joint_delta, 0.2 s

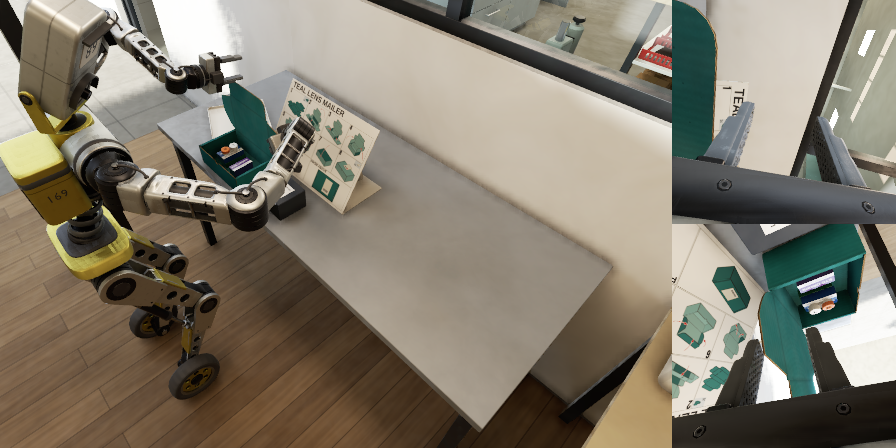R joints 83 56 -82 87 124 -65 -56, 512 -180 990, 11 71 -69, -98 18 3, 40. L joints 115 29 -113 118 20 -79 18, 560 79 1132, 99 -1 -14, 14 -1 99, 54. Torso joints 388. Base. Camera -65 -1068 1791, 45 49 -74, 74 -67 0

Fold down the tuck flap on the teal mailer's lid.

R497420519366533421380500 L494445511472517477510500 B500500500
